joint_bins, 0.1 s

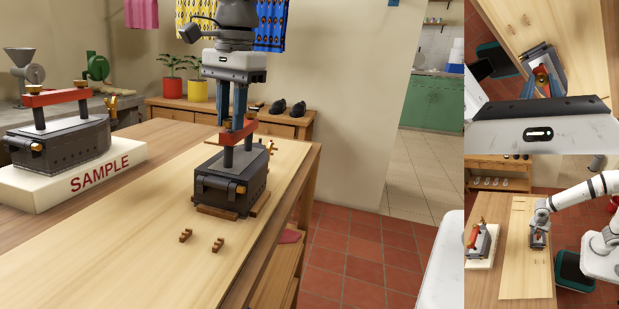R joints -12 16 111 0 53 108, 513 99 1003, 0 0 -100, 99 -10 0, 27. Torso joints 472. Camera 175 529 1139, 57 -75 -34, -78 -62 5

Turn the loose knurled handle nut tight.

128 128 128 128 128 170 47 128
